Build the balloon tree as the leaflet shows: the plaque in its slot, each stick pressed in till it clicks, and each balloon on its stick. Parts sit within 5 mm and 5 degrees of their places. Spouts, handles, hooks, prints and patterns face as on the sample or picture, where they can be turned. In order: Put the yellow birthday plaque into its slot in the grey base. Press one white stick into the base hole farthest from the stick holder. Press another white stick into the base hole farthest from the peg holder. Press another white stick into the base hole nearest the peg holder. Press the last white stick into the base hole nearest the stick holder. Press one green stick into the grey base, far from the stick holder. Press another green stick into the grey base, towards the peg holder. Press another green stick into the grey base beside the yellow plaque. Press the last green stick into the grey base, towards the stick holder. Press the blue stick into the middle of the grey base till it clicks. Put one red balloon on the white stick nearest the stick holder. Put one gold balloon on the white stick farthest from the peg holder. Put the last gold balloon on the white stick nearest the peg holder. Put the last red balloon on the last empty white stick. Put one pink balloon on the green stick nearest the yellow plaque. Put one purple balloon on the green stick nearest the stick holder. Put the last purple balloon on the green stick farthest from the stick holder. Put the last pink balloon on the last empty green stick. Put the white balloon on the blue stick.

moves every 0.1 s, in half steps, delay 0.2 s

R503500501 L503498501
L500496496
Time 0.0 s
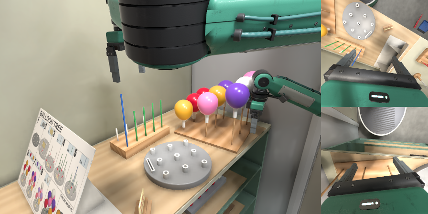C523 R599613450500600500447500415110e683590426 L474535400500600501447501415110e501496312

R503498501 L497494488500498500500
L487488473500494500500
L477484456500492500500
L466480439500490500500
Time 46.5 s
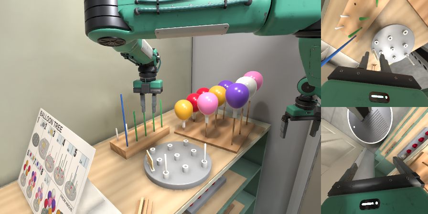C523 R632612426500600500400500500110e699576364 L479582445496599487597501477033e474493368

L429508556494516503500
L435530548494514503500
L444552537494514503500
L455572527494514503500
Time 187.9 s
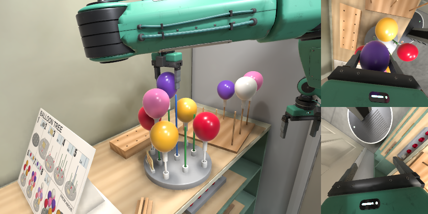C523 R632612426500600500400500500110e699577364 L503557440500600500578499437080e474501352

L505496499
hold
L503498499
L503502499499498502500
L503508499
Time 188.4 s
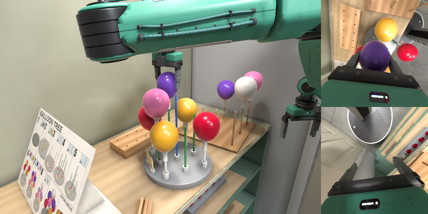C523 R632612426500600500400500500110e699577364 L503557440500600500578499437080e474501352

L504508500497500501500
L504508500
L503506499
L503506499
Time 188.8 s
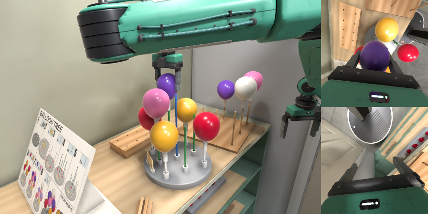C523 R632612426500600500400500500110e699577364 L503559440500600498578499438080e474502353

L503508499
L503508499
L503510499
L503510499
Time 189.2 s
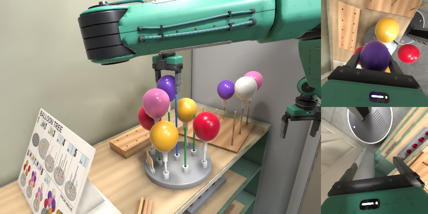C523 R632612426500600500400500500110e699577364 L503561440500600498578499438081e474503353

L503510499499500502497
L504510498
L504510498500500500497
L503510499
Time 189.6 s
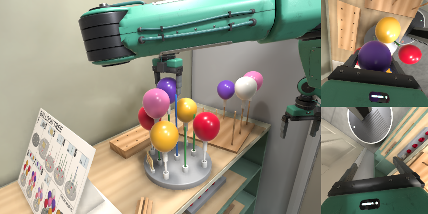C523 R632612426500600500400500500110e699577364 L503563440499600498578499438088e474504353

L503510499500500500497
L503508499
L504508500
L505510499502500501508
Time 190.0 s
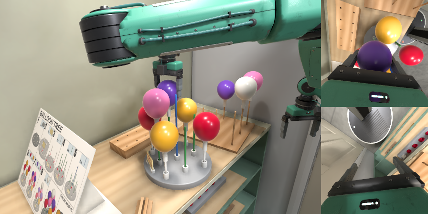C523 R632612426500600500400500500110e699577364 L503566440500600498578499438092e474504353

L504516498
L501498498498500499508
L500498500498500499508
L500498500500500500508
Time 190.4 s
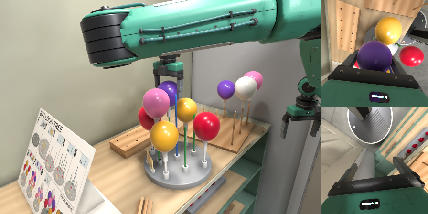C523 R632612426499600500400499500110e699577364 L504566440499600499578500438094e474505353

L504498498
hold
hold
L503498499500500500516
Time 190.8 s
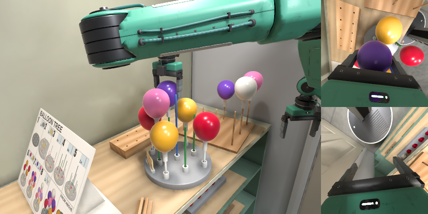C523 R632612426500600500400500500110e699577364 L503566440500600498578499438095e474505353

L503498499
hold
hold
L504492498
